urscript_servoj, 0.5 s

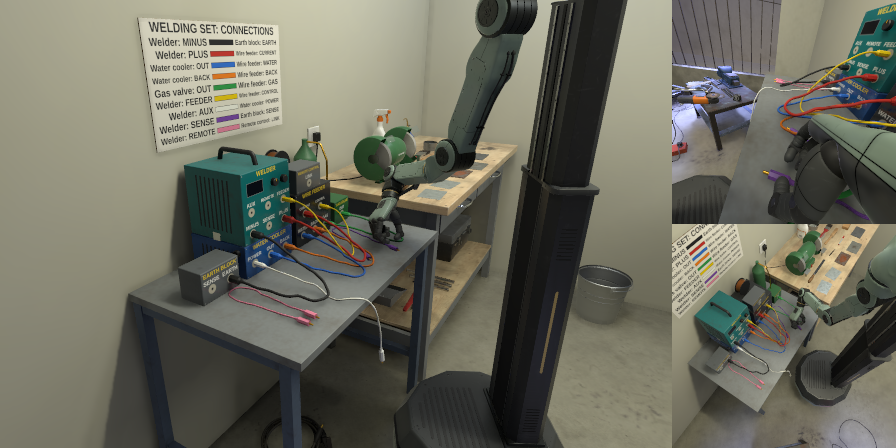R joints 60 14 58 32 -103 -95, 313 -216 825, -29 33 -90, 75 66 0, 14, tips 22 33 129, 23 80 130, 8 52 89, -13 49 79. Torso joints 837. Base. Camera 450 1273 1480, 4 -93 -37, -100 -4 0
servoj([1.0548, 0.2387, 1.0113, 0.5608, -1.7916, -1.6535])
rq_move(224)
set_thumb([0.022, 0.033, 0.129])
set_index([0.023, 0.080, 0.130])
set_middle([0.008, 0.052, 0.089])
set_ring([-0.013, 0.049, 0.079])
set_torso([0.837])
set_base([0.000, 0.000, 0.0000])

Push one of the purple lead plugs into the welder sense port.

servoj([1.0540, 0.2877, 0.8495, 0.5508, -1.6920, -1.7146])
set_thumb([0.022, 0.033, 0.128])
set_middle([0.008, 0.052, 0.090])
set_ring([-0.014, 0.049, 0.079])
set_base([0.000, 0.000, 0.0001])
